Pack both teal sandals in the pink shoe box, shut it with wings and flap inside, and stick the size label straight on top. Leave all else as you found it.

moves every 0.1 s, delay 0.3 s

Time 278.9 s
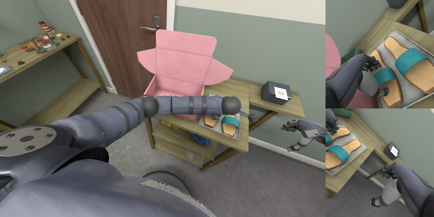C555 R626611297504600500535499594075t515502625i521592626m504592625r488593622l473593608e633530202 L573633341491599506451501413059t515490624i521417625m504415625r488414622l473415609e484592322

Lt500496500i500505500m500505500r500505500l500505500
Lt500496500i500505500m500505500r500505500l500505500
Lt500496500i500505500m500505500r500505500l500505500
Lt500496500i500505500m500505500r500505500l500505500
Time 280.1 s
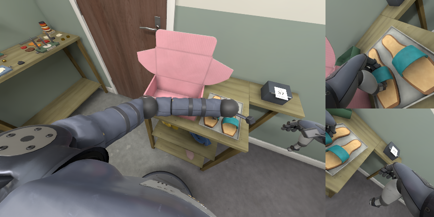C555 R626611297504600500535498594075t515502625i521592626m504592625r488593622l473593608e633530202 L573636341491599506451501413027t515476624i521435625m504434625r488433622l473434609e484593322

L499489500m500505500r500505500l500499500
L500478500m500505500r500499500l500498500
L500467500m500505500r500499500
L500460499m500505500
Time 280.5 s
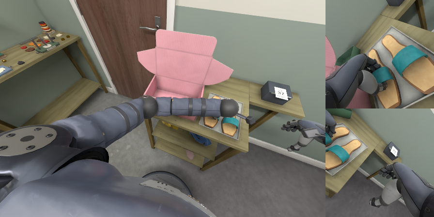C555 R626611297504600500535499594075t515502625i521592626m504592625r488593622l473593608e633530202 L573636340491599506451501413025t516478624i521435625m504440625r488438622l472440609e484593322

L500461499t500497500i500501500m500501500r500502499e504480510
L500467500t500489498i500505498m500501498l500501500e503474513
L500481501t501481495i500509497m500503497r500503499e501481510
L500493500t501477494i500512497m500506497r500503499
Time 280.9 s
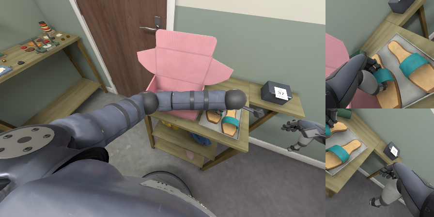C555 R626611297504600500535499594075t515502625i521592626m504592625r488593622l473593608e633530202 L573622340492599506451501413024t516478624i521434626m504445626r488437622l472437609e485589324

Lt501481495r500504499l500501500
Lt500485496i499513496m500506497r501505498
L499498500500501500500t500487497m501507497r501506498l500501500
L497492498500505500500l500501500
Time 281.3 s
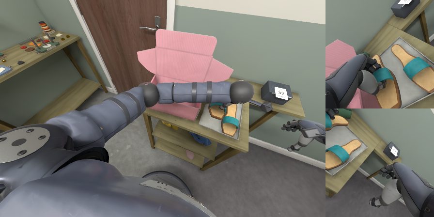C555 R626611297504600500535498594075t515502625i521592626m504592625r488593622l473593608e633530202 L573615340491599506451501413015t516470623i521435625m504445625r487438622l472438609e486581328

L494485496500510500500
L491478494500515500500
L490474492500518500500
L490472491500518500500
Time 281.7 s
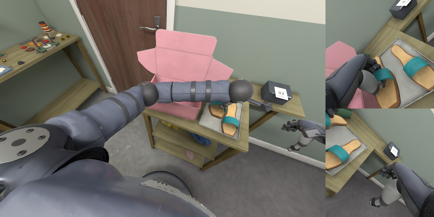C555 R626611297504600500535499594075t515502625i521592626m504592625r488593622l473593608e633530202 L572613340492599506446501416013t516469622i520436625m505446624r488439621l472440609e485581328

L489473491500518500500
L489473492500519500500
L489472492500519500500e484486510
L489473493500519500500e485486509
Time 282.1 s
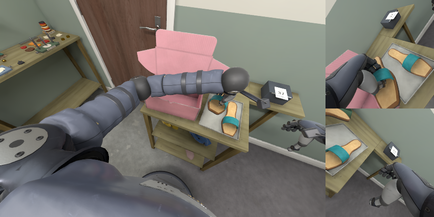C555 R626611297504600500535499594075t515502625i521592626m504592625r488593622l473593608e633530202 L568602336494599509427501432013t516469623i520437625m505447624r488440621l472440609e478578333

L488474495500519500500e484488508
L483479500499519500500
L477483506499519500500
L469490516500518500500
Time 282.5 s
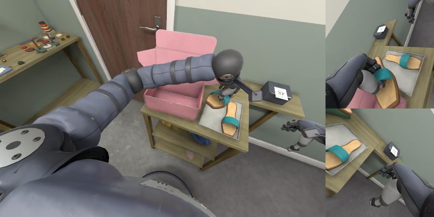C555 R626611297504600500535499594075t515502625i521592626m504592625r488593622l473593608e633530202 L564591333496599510410501456012t516469623i520437624m505447624r488440621l472440609e472573337

L463496524500518500500
L459501529499518500500t499488497m500503498l500501500
L458503532500518500500
L457504533500518500500
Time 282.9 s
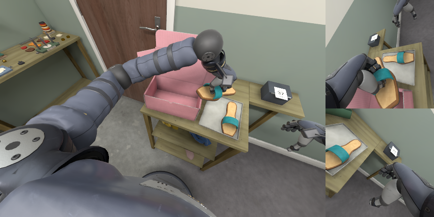C555 R626611297504600500535499594075t515502625i521592626m504592625r488593622l473593608e633530202 L553585338499599511402501482012t516469623i520437624m505447624r488440621l472440609e460571340

L457504533500518500500
L457505534500518500500
L457505534500518500500
L457504532500518500500
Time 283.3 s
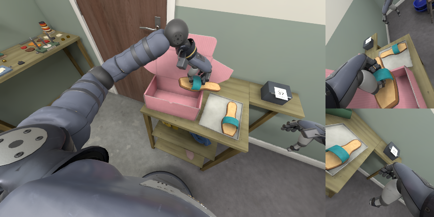C555 R626611297504600500535498594075t515502625i521592626m504592625r488593622l473593608e633530202 L535586351502599510400501509011t515469623i520437624m505447624r488440621l472441609e441572339

L460503530500517500500
L468503525501514500500
L477502518501510500500
L488501509
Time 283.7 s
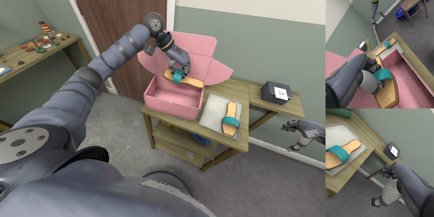C555 R626611297504600500535498594075t515502625i521592626m504592625r488593622l473593608e633530202 L514588367506599509407502537011t515469623i520437624m505447624r488440621l472441609e429572337

hold
L500499500
hold
L500502500
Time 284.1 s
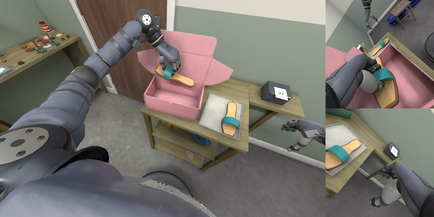C555 R626611297504600500535499594075t515502625i521592626m504592625r488593622l473593608e633530202 L508589372507599509411502545011t515469623i520437624m505447624r488440621l472441609e428571337

L500513501
L500526502
L499539503
L499547504500499500500e496517493
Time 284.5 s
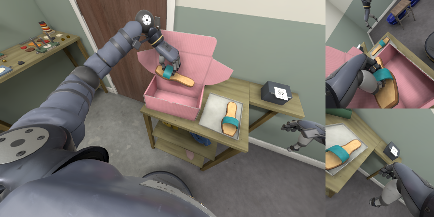C555 R626611297504600500535499594075t515502625i521592626m504592625r488593622l473593608e633530202 L508590372507599509411502545011t515468623i520437624m505447624r488440621l472441609e428571337

L500551503e497517493
L500551503
L500549502
L500546502
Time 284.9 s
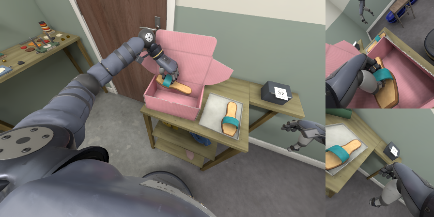C555 R626611297504600500535498594075t515502625i521592626m504592625r488593622l473593608e633530202 L508607373506599509410502545011t515468623i520437624m505447624r488440621l472441609e427577335

L500537501t501488497m500503500l500501500
L500527500
L500519500
L500514500
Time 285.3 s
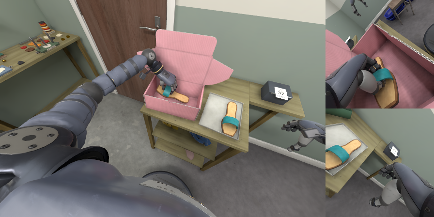C555 R626611297504600500535499594075t515502625i521592626m504592625r488593622l473593608e633530202 L508628374506599508410502544011t515468623i520437624m505447624r488440621l472441609e428585331

L500507500m500503498r500503499l500502500
hold
hold
L500500500500500501500m500501500l502502499
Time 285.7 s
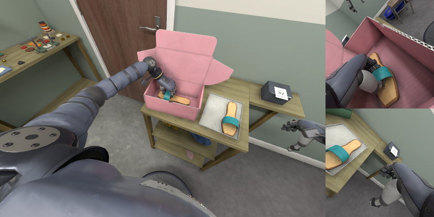C555 R626611297504600500535498594075t515502625i521592626m504592625r488593622l473593608e633530202 L508636375507599509410502544009t516467622i520439624m504448624r488442621l472441609e429589330

hold
hold
R499500500500500501500
R496500500501502504500
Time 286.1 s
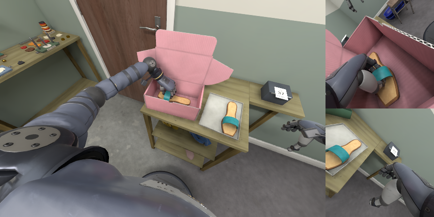C555 R626611297504600500535498594075t515502625i521592626m504592625r488593622l473593608e633530202 L508636375507599509410502544008t516467622i520439624m504449624r488442620l472442609e429589330

R492501500502505508500
R488501500504508513500e500505495
R484500501505511518500e500505493
R480498503506513523500e500507492 Lt499490497
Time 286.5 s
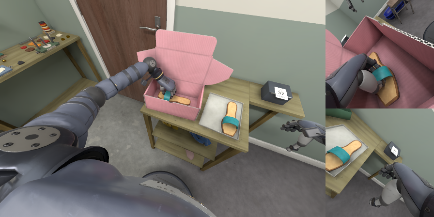C555 R625611297500600501537499593075t515502625i521592626m504592625r488593622l473593608e633530202 L508636375507599508410502544008t516467622i520439624m504448624r488442620l472442609e429589330

R477497504506516528500e500509490
R475494506507519532500e499511492
R474489508507522537500e499512490
R474484511507524541500e499514490 Lt498490497i501507498l503502499
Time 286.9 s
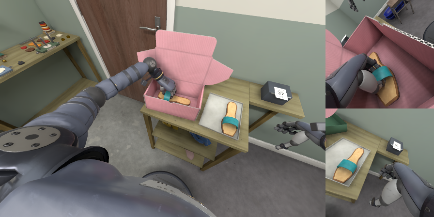C555 R616611298472595511552505585075t515502625i521592626m504592625r488593622l473593608e633533199 L508636375506599509410502544008t516467622i520439624m504448624r488442620l472442609e429589330

R476479513508526545500e499516489
R480475514507527549500e498520489
R486470516506529553500e498521491
R493468517505530557500e497522492 Ll503501499
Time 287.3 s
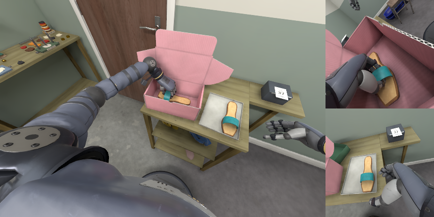C555 R604604303433565536567532566075t515502625i521592626m504592625r488593622l473593608e633537195 L508636375507599509410502544008t516468622i521439624m504449624r488442620l472442609e429589330

R501467516505530561500e498523493
R510470515504530565500e496526492
R518475513503529568500 Ll502500500
R523483511502528570500
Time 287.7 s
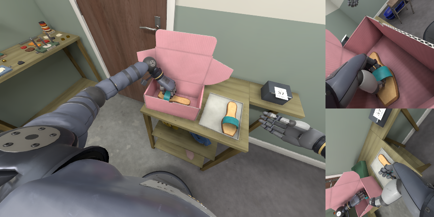C555 R599589311430500572546577544075t515502625i521592626m504592625r488593622l473593608e632546190 L508636375506599509410502544009t516468622i522440624m504449624r488442620l473441609e429589330

R526493508501526571500
R526503506501525573500
R524515504500524574500e495530504
R520524503499524573500e496527508
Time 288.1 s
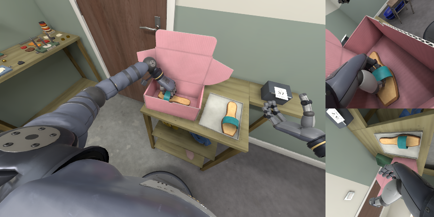C555 R609577317494455589474587542075t515502625i521592626m504592625r488593622l473593608e631557188 L508636375506599509410502544009t516468622i522440624m504449624r488442621l473440609e429589330

R513532503499524573500e495529512
R504539504499524572500e495530515
R496542505498525569500e495529520
R488542508496526565500e495529526
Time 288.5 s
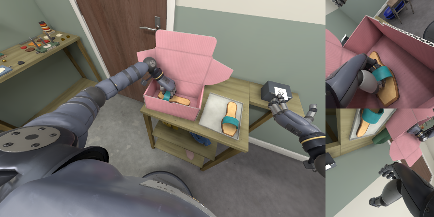C555 R622586319563490577427526563075t515502625i521592626m504592625r488593622l473593608e629569190 L508636375506599509410502544009t516468622i522440624m504449624r488442621l473440609e429589330

R482538511495525558500e495527532
R478531513493522547500e496522536
R477523514492519537500e497516537
R476516514492516529500e497510538
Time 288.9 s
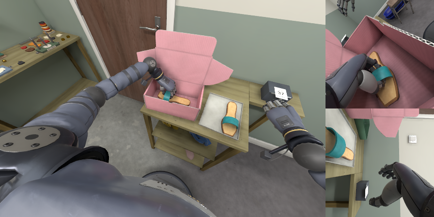C555 R619607321561561550462467587075t515502625i521592626m504592625r488593622l473593608e627583199 L508636375506599509410502544009t516468622i522440624m504449624r488442621l473440609e429589330

R476511513491514523500e497507537
R476507511491512519500e498502536 Lt498490498i499506499l503502499
R477504509491510515500e498499534
R478502508491509512500e498498531
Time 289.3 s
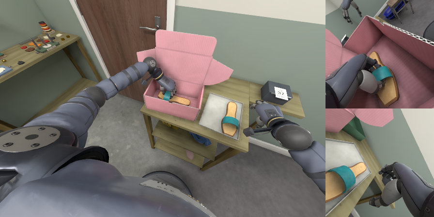C555 R608617326531591528506469595075t515502625i521592626m504592625r488593622l473593608e625590214 L508636375506599509410502544009t516468622i522440624m504449624r488442621l473440609e429589330

R480500506492508510500e497497529 Ll502501499
R483498504493507508500e497496524 Li500507498
R485498503494505506500e497495521
R487498502495504504500e498495517
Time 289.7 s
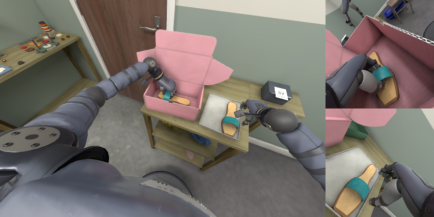C555 R597619329514598512525485596075t515502625i521592626m504592625r488593622l473593608e624590229 L508636375506599509410502544009t516468623i521439624m504449624r488442621l473440609e429589330

R491498501496503503500e498496514 Lt499490498l503501500
R494498501497502502500e499497509
R497499501498501501500
hold
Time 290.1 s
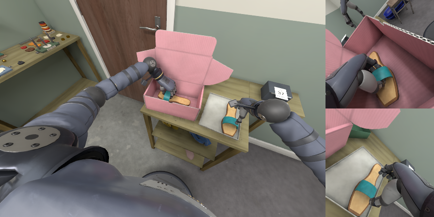C555 R591619330506600502533496594075t515502625i521592626m504592625r488593622l473593608e623589238 L508636375506599509410502544009t515468623i521439624m504449624r488442621l473440608e429589330

hold
hold
R499512499t500503500i500496500m500495500r500495500l500495501 Lt500495499i500504499m500500499r500501500l501501500
R499525499 L500498500t500500499i500501500m500501500r500501500l500501500
R500532499i500496500m500495500r500495500l500494501 Lt500502500i500499500m500499500r500499500l500498500
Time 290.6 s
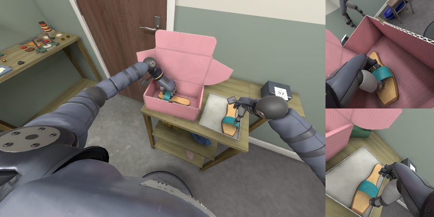C555 R590618330505600500535499594075t515502625i521592626m504592625r488593622l473593608e622588241 L508636375506599509410502544009t515468623i521439624m504448624r488442621l473440609e429589330

R500531500t500503500i500496500m500495500r500495500l499499499 L500497500t500503500i500497500m500497500r500497500l500496500
R500528500t500503500i500496500m500495500r500495500l499501499 Lt500503500i500496500m500495500r500496500
R500522500t500503500i500496500m500495500r500495500l499503498 L500498500t500508501i500491500m500491500r500489500l499491501
R500512500t500503500i500496500m500495500r500495500l499504498 L499498500t500519501i500481500m500480501r500484500l500483501
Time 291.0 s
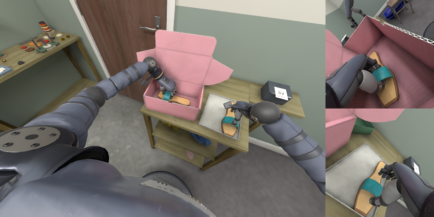C555 R590627330505600500535499594068t515504625i521588626m504587625r488588622l473584610e621591239 L508636375506599509410502544012t515470623i521438625m504448624r488441621l472440609e429589330

R500504499t500503500i500496500m500495500r500495500l499504498 Lt500525500i500482500m500476501r500476499l499482501
Rt500504500i500495500m500495500r500495500l499508498 L499499500t500519500i500489501m500481501r500483499l501487499
Ri500495500m500495500r500495500 L499499501t500503500i500498500m500490500r500493500l501493499
Rt500504500i500495500m500495500r500495500 L499490501t500495500m500496500r500501501
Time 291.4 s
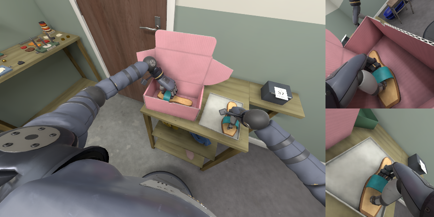C555 R590636330505600500535499594059t515508625i521583626m504581625r488582622l473582611e619594237 L508635375506599509410502545032t515479624i521427625m504437624r488429621l471429610e429588330

Rt500504500i500495500m500495500r500495500 L499478500r500503501
Rt500504500i500494500m500495500r500495500 L499464497t500497500
Rt500505500i500494500m500495500r500495500 L498454495
Rt500505500i500494500m500495500r500495500 L496448495499498499500e490480506
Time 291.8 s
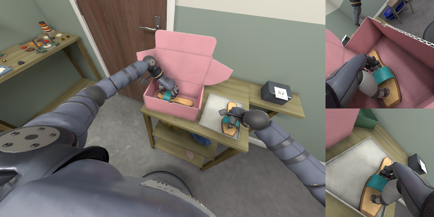C555 R590636330505600500535499594049t515511625i521577626m504574625r488575622l472590609e620594237 L508633375506599509410502545060t515493624i521417625m504418625r488415621l472415609e429588330

Rt500505500i500494500m500495500r500495500 L493449496497495498500e487480505
Rt500505500i500494500m500495500r500495500 L487458499495490496500
Rt500505500i500494500m500495500r500495500 L482468503493486495500
Rt500506500i500499500m500495500r500495500 L480474505493484494500
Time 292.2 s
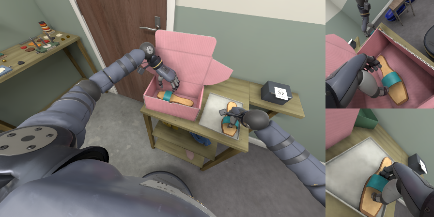C555 R590636330505600500535499594036t515518625i521569626m504567625r488568622l472590609e619595237 L506612373507599508410503542057t515490624i521418625m504417625r488416622l472415609e424579333

Rt500506500m500495500r500495500 L480476505493483494500
Rt500501500m500495500r500495500 L480477504492483494500
R500498500m500495500r500499500 L480476505492484493500
R500489500m500494500 L480477505492484493500
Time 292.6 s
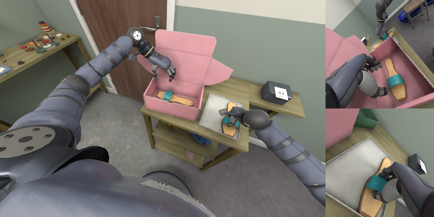C555 R590636330505600500535499594026t515523625i521564626m504562626r488563622l472590609e620594237 L500599374513599502404512525057t515490624i521418625m504417625r488416622l472415609e417577331

R500478500m500494500e505490504 L480477504493484494500
R500467500t500503499i500497499m500499499r500499499e507486506 L480477504493484494500
R500460500t500511497i500494498m500499498r500498499e506486508 L479477504492483494500
R500461500t501520495i500490497m500497497r500498499e506487508 L479477504492483494500
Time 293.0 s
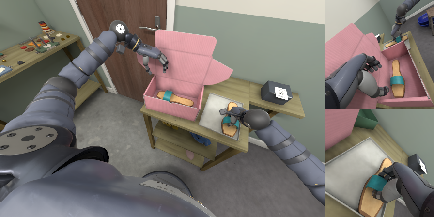C555 R589634330505600500535499594023t515523625i521566626m504556626r488561622l472590609e620594237 L492589376523597495403523499057t515490624i521418625m504417625r488416622l472415609e407574326

R500468500t501523494i500488497m500495498r500497499l500499500 L480477505493484494500
R500481500t501519495m500495498r500496499 L482479509493484494500
Rt501516496i499488497m500494498r500495498 L484483515493483494500
R500499500i499487496m501494497l500499500 L486488523492483494500
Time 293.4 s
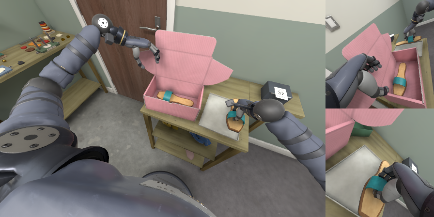C555 R590618330505600500535498594015t516529623i521564625m504554624r488561622l472590609e623587241 L483578378534593491410530469057t515490624i521418625m504417625r488416622l472415609e396569320

Rt500514496l500498500 L489492531492484494500
L492495538493484494500
R500500500 L494498540494485494500
Rt500514496l500499500 L495499534495488495500
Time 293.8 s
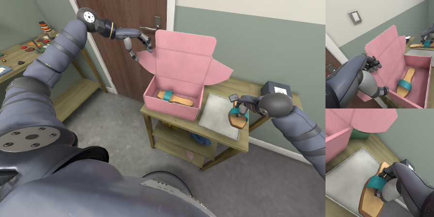C555 R590615330505600500535499594013t516531623i521564625m504553624r487560621l472589609e623587242 L477572384544589490421533448057t515490624i521418625m504417625r488416622l472415609e394567318

L497499524496491497500
L499499512498495499500
Rm500496499l500499500 L499500504500498500500
hold
